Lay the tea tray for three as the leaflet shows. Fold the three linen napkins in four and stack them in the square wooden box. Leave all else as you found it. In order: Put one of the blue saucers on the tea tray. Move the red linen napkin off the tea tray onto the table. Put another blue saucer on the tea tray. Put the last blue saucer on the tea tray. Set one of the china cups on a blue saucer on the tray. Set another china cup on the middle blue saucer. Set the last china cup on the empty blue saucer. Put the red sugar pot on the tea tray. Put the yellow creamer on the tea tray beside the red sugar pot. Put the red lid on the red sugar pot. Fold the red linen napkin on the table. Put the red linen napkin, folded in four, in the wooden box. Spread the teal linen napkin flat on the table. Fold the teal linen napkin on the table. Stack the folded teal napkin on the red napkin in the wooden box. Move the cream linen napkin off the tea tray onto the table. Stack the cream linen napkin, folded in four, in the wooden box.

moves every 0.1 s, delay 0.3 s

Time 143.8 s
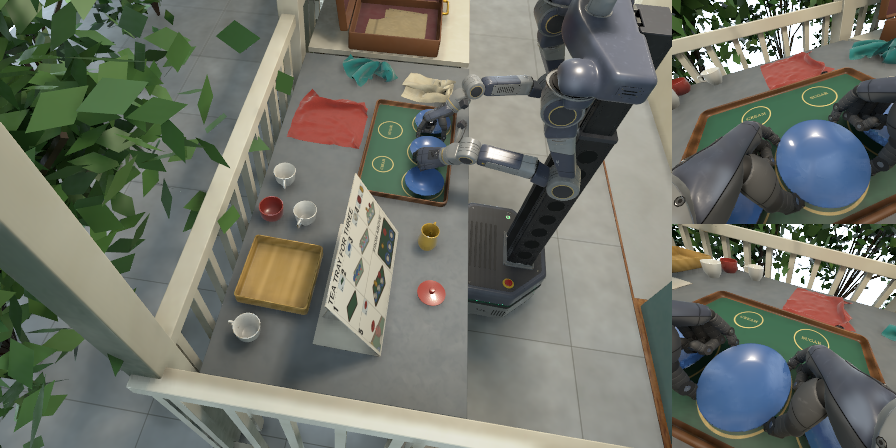C555 R581810566491591459402500522051t514501624i515591625m506544573r490540565l478539558e689773592 L575810539510590542598500478051t514500624i515411625m506456573r490460564l479461558e668772483

R501500502t501498500i500504500 L499501498t500503500i500492500
R501500503t501498500i500503500 L499500497t500501500i500490499r500500501
R501499503t500496500i500503500 L500500497t501501500i500490499m500500501l500500501
R501498502i500503500l501500501 L500499497t501501500
R501498502t500497500 L500498497t500502500i500500501
R501496502 L500495497i500503501
R501493502 L500493497
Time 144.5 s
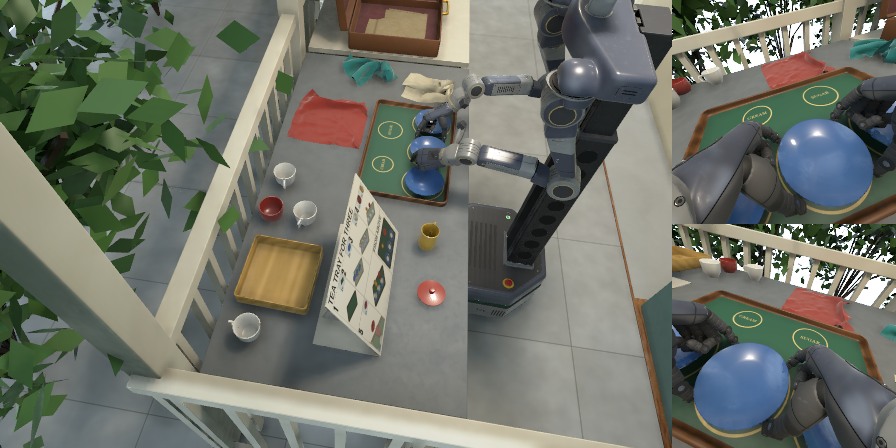C555 R581810568491591459402500522059t515497624i515597625m506544574r490540566l478539559e689773592 L575810538510590542598499478061t515504624i515398624m506456574r491460565l479461559e668772483

R501491503 L500491497
R502488503 L500488497r500500501
R502483504 L500483496
R502480506 L499479495
R502478506 L499478494
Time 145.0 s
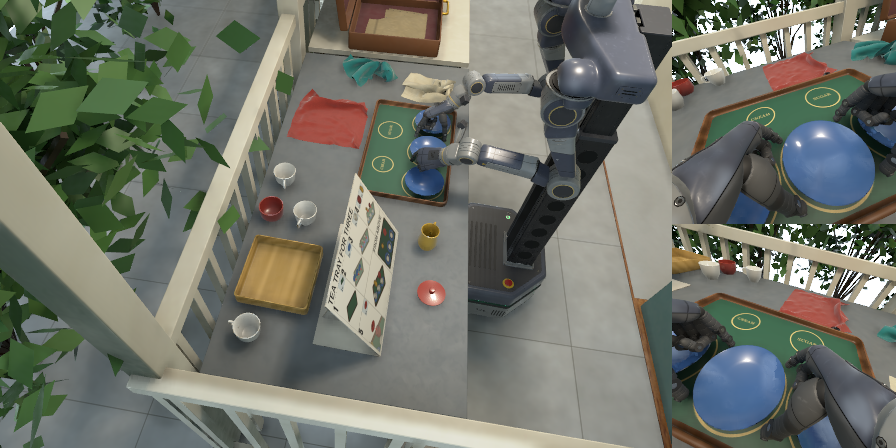C555 R582806569491591459403500522062t515494624i515599625m506544574r490540566l479539560e689773592 L574806536510590542598499478062t515506624i515401625m506456574r490460566l479461559e668772483

R502478505 L499478494
R501483504 L500483495
R501489503 L500489497
hold
R501498500
